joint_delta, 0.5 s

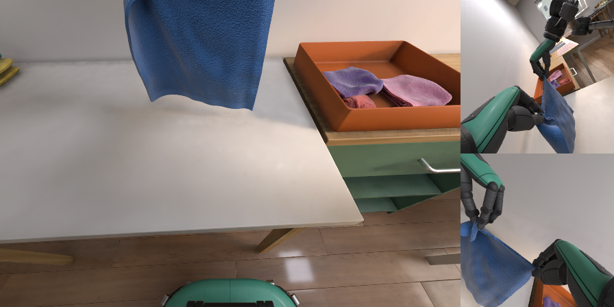R joints 142 41 -78 112 71 -84 63, 564 -57 1078, 37 6 -93, 92 15 37, 0, tips 13 44 125, 22 52 126, 2 51 126, -12 47 122, -27 49 109. L joints -29 127 79 88 146 -63 -36, 564 113 1077, 10 -33 -94, -30 89 -35, 0, tips 16 -43 125, 21 -56 127, 1 -52 127, -13 -47 122, -28 -49 109. Torso joints 80. Base. Head 0 32. Camera 246 0 1086, 59 0 -81, 0 -100 0

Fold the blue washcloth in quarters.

R500501500500500500499501t507536480i497478489m503490494r500500500l500500500 L500500500500500500500500t504463479i498524489m504514493r500500501l500499500 B500500500
